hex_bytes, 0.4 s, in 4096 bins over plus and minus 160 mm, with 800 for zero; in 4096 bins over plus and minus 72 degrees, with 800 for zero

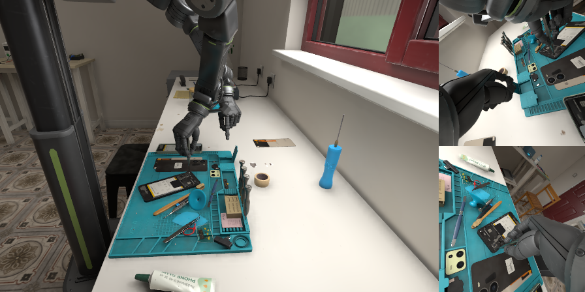R -83 351 644, 1 100 3, -69 3 -72, 3, tips 12 32 104, 20 47 106, 5 48 105, -8 34 52, -18 34 47. L 26 338 781, -6 100 -1, -38 -1 92, 0, tips 28 -65 79, 24 -89 104, 5 -33 54, -8 -32 49, -18 -31 46. Base. Camera 1180, 1 45 89, 100 -2 0

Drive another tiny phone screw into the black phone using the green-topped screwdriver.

8047FF821800800800FFF800800800800800800800800800800800800800800800800800800800800800FFF800800800800800800800800800800800800800800800800800800
